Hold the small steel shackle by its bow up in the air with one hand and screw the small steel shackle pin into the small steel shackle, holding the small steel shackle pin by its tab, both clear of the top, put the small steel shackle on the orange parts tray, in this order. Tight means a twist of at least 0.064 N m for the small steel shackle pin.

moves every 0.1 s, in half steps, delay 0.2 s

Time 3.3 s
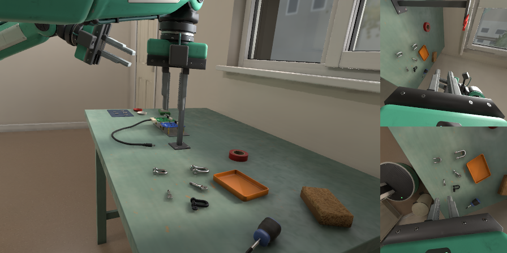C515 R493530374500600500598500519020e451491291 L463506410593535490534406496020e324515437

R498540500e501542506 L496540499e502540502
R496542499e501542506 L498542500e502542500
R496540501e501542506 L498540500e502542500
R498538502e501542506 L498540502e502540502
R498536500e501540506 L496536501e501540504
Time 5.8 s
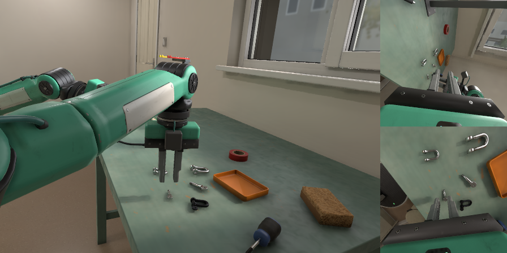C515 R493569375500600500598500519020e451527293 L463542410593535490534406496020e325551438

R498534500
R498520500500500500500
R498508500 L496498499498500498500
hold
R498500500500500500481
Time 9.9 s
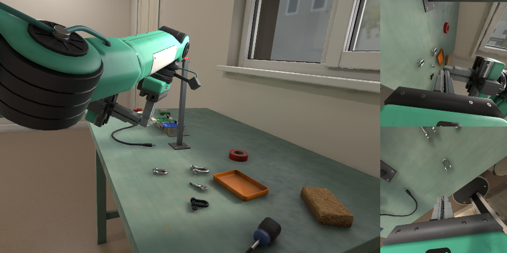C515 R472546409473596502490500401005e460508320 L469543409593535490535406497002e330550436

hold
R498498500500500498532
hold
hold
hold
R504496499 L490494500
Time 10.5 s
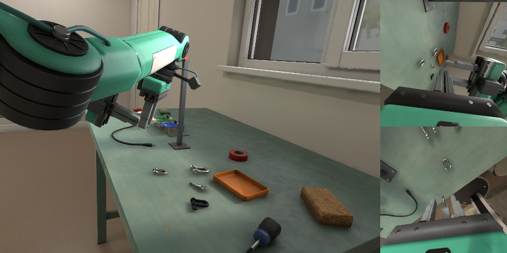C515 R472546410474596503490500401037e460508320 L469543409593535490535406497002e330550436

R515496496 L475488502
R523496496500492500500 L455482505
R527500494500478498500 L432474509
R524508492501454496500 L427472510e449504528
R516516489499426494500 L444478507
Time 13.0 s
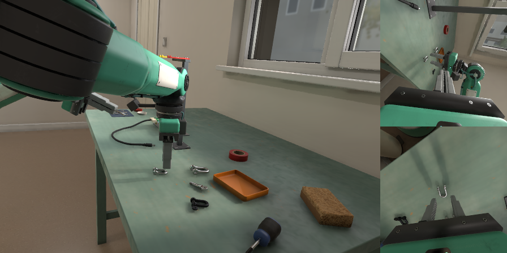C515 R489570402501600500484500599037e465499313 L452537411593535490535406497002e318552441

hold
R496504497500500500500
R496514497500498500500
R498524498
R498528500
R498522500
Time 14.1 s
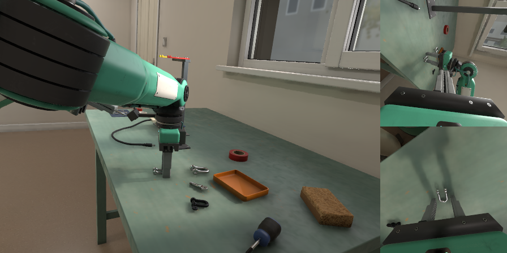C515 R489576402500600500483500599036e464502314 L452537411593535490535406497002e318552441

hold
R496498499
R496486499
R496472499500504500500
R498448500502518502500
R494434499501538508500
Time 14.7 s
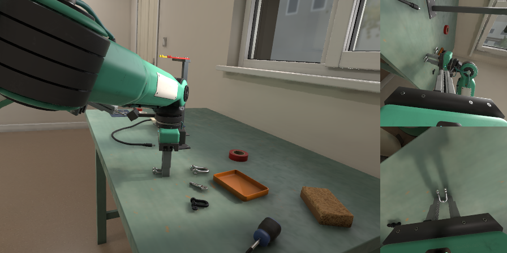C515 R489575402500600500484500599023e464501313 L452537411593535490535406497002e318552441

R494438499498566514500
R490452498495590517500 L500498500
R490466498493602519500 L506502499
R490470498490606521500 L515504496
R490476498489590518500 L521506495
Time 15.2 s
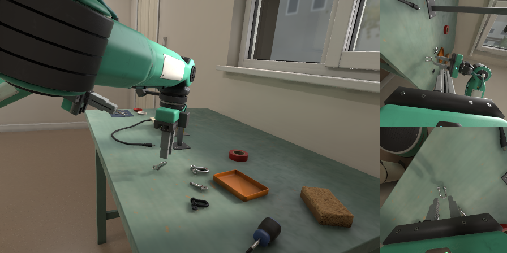C515 R487562401490600501538503593008e466497312 L453537411593535490535406497002e318552441

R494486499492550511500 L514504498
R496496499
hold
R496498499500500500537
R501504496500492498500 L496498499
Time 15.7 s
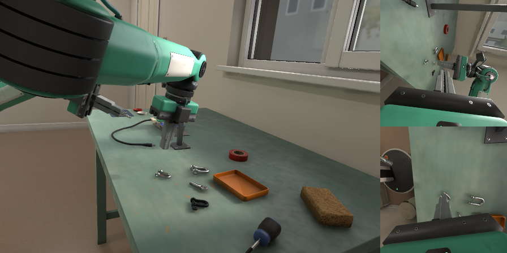C515 R486558401480598502577514562000e465498312 L456538411593535490535406497002e321552439

R505514493499478492500 L492496501
R511530486501454484500 L486492502
R516544478504430476500 L477490502
R518548477504426476500 L477490502
R513538482505440481500 L482492501
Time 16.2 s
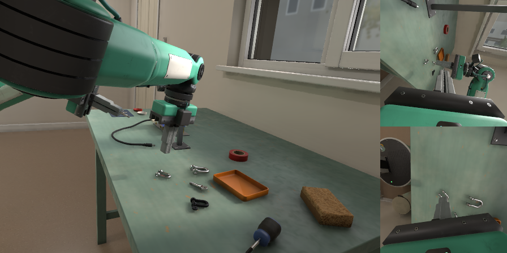C515 R488563399488599499561508579019e465498311 L455538411593535490535406497002e319552440

R508522491504462489500 L490496500
R503508496503484494500
hold
hold
R496498499
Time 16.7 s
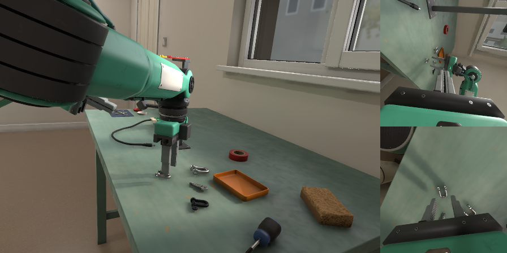C515 R491570396500600500528500596037e466499307 L452537411593535490535406497002e317552440

R496504499
R498512500500502500500
R498522500500504500500
R498528500
R498522500
R498510500
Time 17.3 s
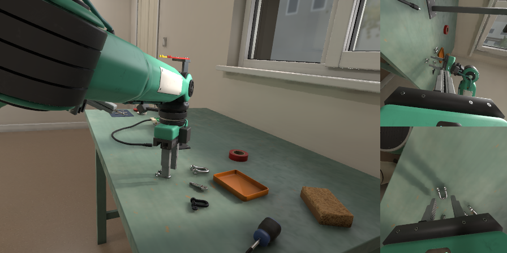C515 R491574396500600500530500595037e465501308 L452537411593535490535406497002e317552440

hold
R496500499500500500463
hold
hold
hold
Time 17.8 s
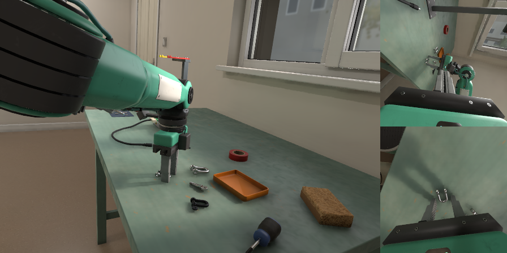C515 R491576396500600500530500595023e464502308 L452537411593535490535406497002e317552440

R498498500
R498486500
R498470502500504500500
R495446503499518504500
R491430505500538510500 L498498500
R487434506499566518500 L508502499
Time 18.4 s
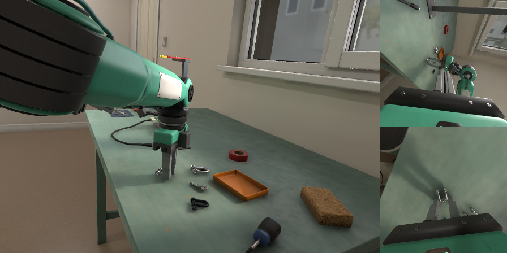C515 R491573396500600500532500595023e465500308 L452537411593535490535406497002e317552441

R484446511494588523500 L521506497
R482458513489600527500 L531510495
R479462515485602528500 L539514494
R473462514481598527500 L542514493
R465460514480590525500 L541514495
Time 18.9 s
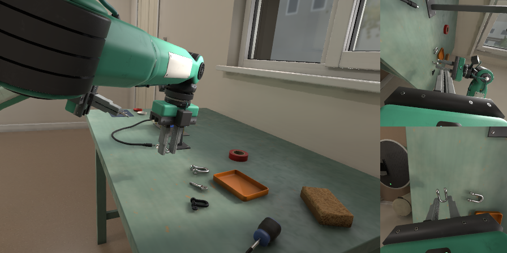C515 R488558398481598502585515551023e466498310 L457539411593535490535406497002e322552438

R460466511483566519500 L537514494
R460474507488540512500 L533512495e531490495
R471482505493518505500 L521508497
R484490501 L510502500
R492496501500500500500
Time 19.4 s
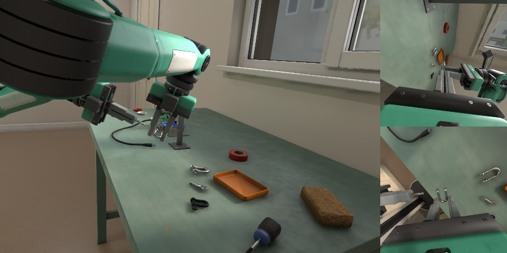C515 R479550401466594504594534491023e465498312 L468543409593535490535406497002e330550436

hold
hold
hold
hold
R496498499500500498500
R496498499499500496500 L498498500
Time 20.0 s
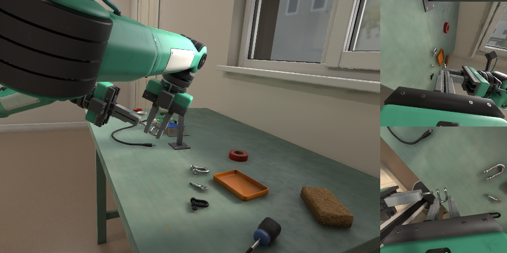C515 R478550402466594504593534490023e465498311 L469543409593535490535406497002e330550436

L500500500
R498496500500500498500 L504500499
R498498500 L506500499
L506500499
L506502499
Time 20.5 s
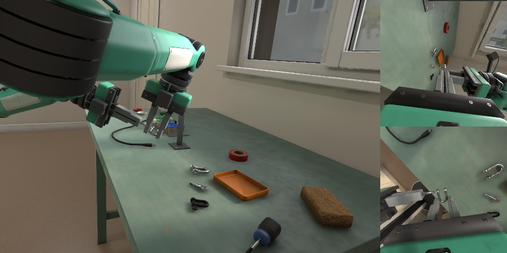C515 R478550401468595503594532490023e466498311 L470543409593535490535406497002e331550435

L504502499
L502500500
hold
hold
hold
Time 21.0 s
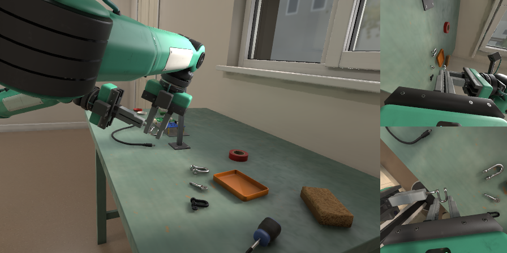C515 R478550401468595503594532490023e466498311 L472544409593535490535406497002e333549435

L502500498
L506500499
L508502499
L508502499
L508502499
L506500499
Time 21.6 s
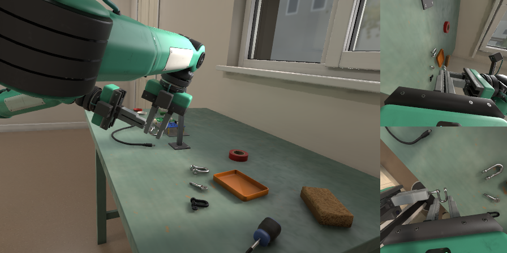C515 R478550401468595503594532490023e466498311 L474545408593535490535406497002e334549434

L502500500
L500500500508502499500
L500498500543516495500
L498498502583532490500e515444582
L497498504606540487500
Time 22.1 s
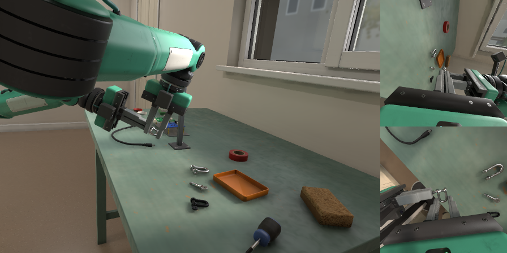C515 R478550401468595504594532490023e466498311 L475545408593535490533407484002e336547436

L497498504610542488500
L498496502610542488500
L498496502610540488500e531414566
L500496502610540488500
L500496502610542488500
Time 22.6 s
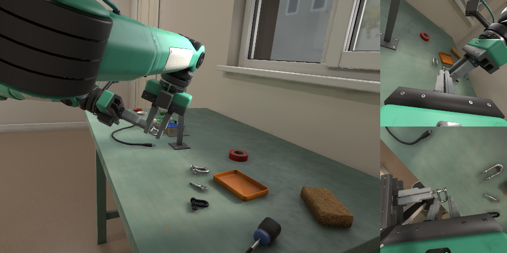C515 R478550402468595504594532490023e466498311 L475546408593535489503464407002e341527457

L499496504608540488500
L497496504610540486500e540408529
L498496502610540488500
L500494502610542488500
L500496502610542488500
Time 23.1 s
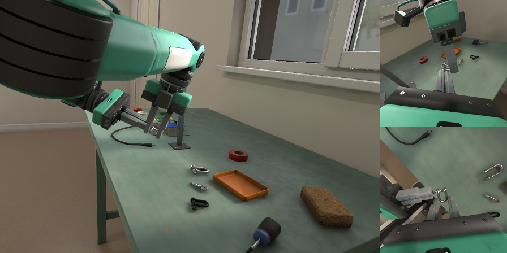C515 R478550402468595504594532490023e466498311 L475546408593535489469558424002e351503467

L500496502610540486500e548400494
L500496502610540486500
L500494502610540488500
L500494502610540488500
L499494504610540486500e541432464
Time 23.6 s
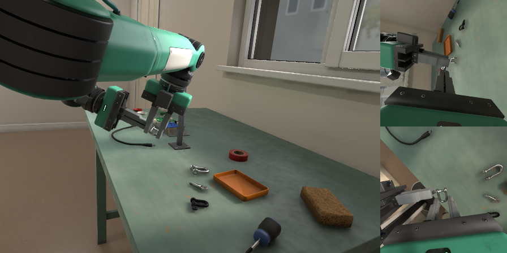C515 R478550402468595504594532490023e466498311 L475546408593535489467592520002e362478465

L499496504610540486500e519472481
L499496504610540486500e505498495
L499496504610540486500e498506502
L499494504602536487514e505500495
L500496502564522491500e503498496
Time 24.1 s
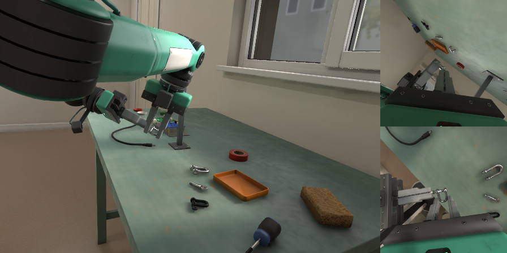C515 R478550402468595504594532490023e466498311 L475546408593536489500531595002e367468461

L498498498525508496500
hold
L496496499492496501500
L496498499455482505500
L496500499413468510500
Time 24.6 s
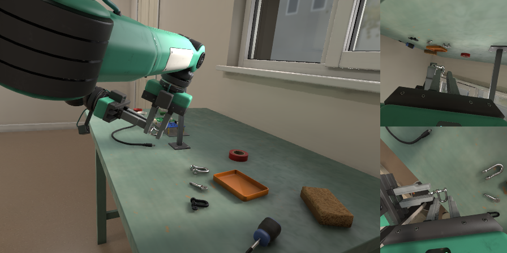C515 R478550401468595503594532490023e466498311 L475546408593535490509505599016e368468461

L496500501390460512500
L496498501387458511500
L496498499387456511500
L496500497387456511500e455604501
L498498500387456511500
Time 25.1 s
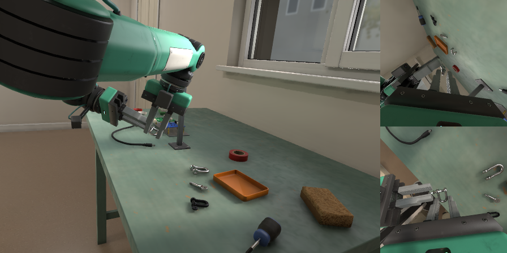C515 R478550402468595503594532490023e466498311 L475546408593536490475581553016e356492468

L498498500387456511500
L496498499389458510500
L496498499389458510500
L496498499387456511500e467592456
L498498498387456511500
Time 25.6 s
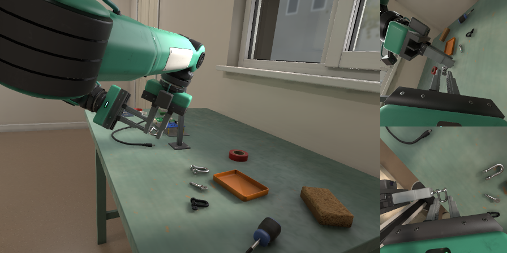C515 R478550402468595503594532490023e466498311 L475545408593535490464578448016e344518463

L499498496389458512500
L496500497389458512500
L496498497389456512500
L496498497389456512500e483572408
L498498498387456511500
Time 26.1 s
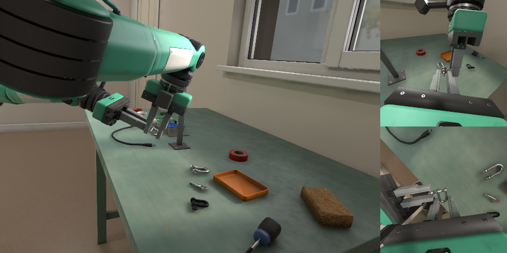C515 R478550401468595503594532490023e466498311 L475545408593536489493488401016e337541445

L498498500389456512500
L498498498389456512500
L498496498389456512500
L496498499389456512500e509524388
L496498499389456512500e507510434
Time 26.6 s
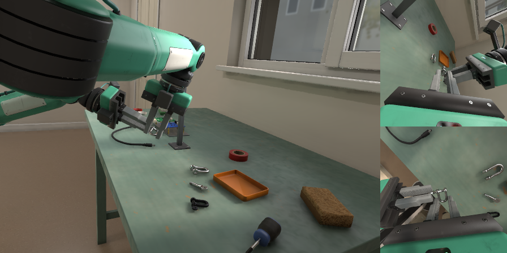C515 R478550401468595503594532490023e466498311 L475545408593535489530411465016e335555415

L498496500389456512500e506500475
L498496502388456514500e504496501
L496498501386456513500e504498501
L496498499395458511484e502500500
L498498498434474507500e504498503
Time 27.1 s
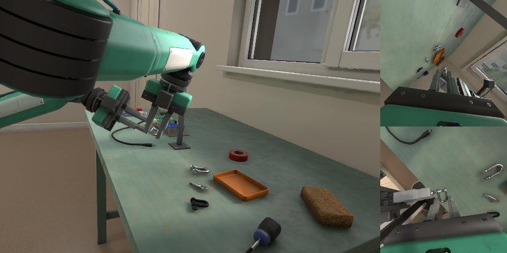C515 R478550402468595503594532490023e466498311 L475546409593536489533434568016e336556407

L498496500473490502500
hold
hold
hold
L498498500547518496500
L498498500593536489500e497478611
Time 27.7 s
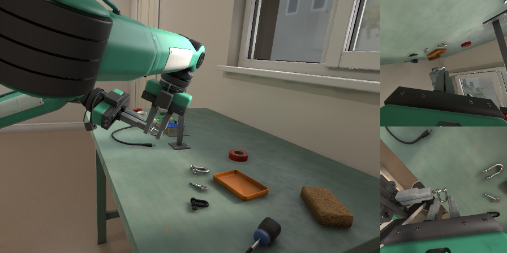C515 R478550401468595503594532490023e466498311 L475545408593535490525459588002e336556406

L497498504611542488500
L497498504611544488500e505452629
L498498502613544489500
L498498502614544487500e516432612
L498498502612544486500
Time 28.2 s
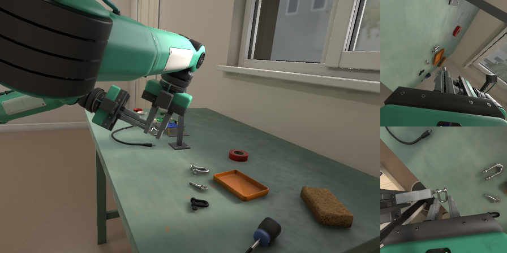C515 R478550402468595504594532490023e466498311 L475545408593535490536409517002e335548435

L497496504614542487500
L497496504614542487500e531412580
L499496504613542489500
L499496504614542487500
L499496504616542487500
